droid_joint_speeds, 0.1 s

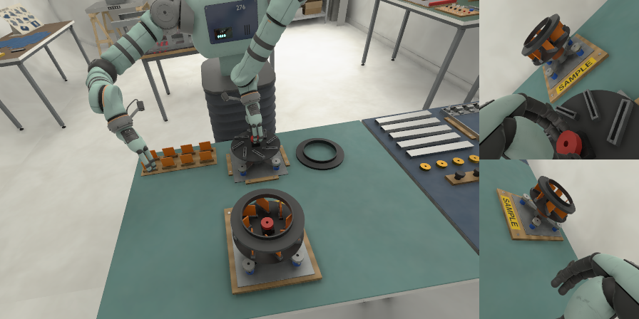R joints 34 62 -25 93 -128 71 155, 529 -333 172, 0 0 -100, 87 49 0, 42, tips 13 12 104, 20 66 105, 6 67 105. L joints 114 13 -126 108 -142 68 -53, 416 4 114, 0 0 -100, -98 -19 0, 25, tips 13 -20 105, 21 -58 105, 5 -58 104. Torso joints 316. Base. Camera 1099 -88 644, -74 3 -67, 13 99 -10

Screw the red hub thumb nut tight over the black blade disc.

[0.00, 0.00, 0.00, 0.00, 0.00, 0.00, 0.00, 0.49, 0.000, 0.000, 0.000, 0.000, 0.000, 0.000, 0.000, 0.000, 0.000, -0.02, -0.07, 0.06, -0.11, 0.22, 0.16, 0.03, 0.64, -0.001, 0.016, 0.001, 0.003, -0.015, 0.000, -0.001, -0.019, -0.001, 0.000, 0.000, 0.000, 0.00]
